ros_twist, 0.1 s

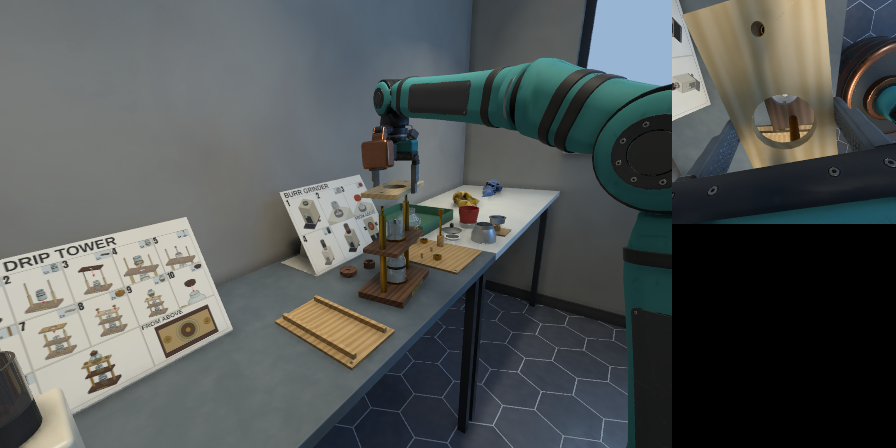R 587 -363 291, 0 0 -100, -100 -1 0, 95. Camera 263 397 443, 54 -79 -29, -83 -55 -6

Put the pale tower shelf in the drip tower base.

twist: {linear: {x: -0.003, y: 0.004, z: -0.035}, angular: {x: 0.00, y: 0.00, z: 0.00}}
gripper: {position: 0.084}
